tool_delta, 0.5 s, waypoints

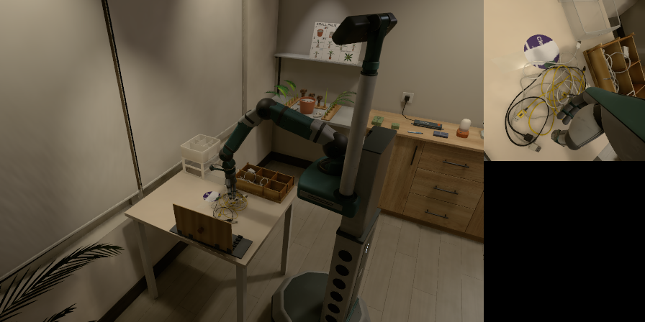R -59 1054 1421, 4 75 -66, 26 63 73, 21, tips 15 29 124, 24 65 126, 6 65 126. Base. Camera 1151, 0 51 86, 100 0 0

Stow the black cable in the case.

R489487532489541600501t500500500i500501500m500500500 B500500500
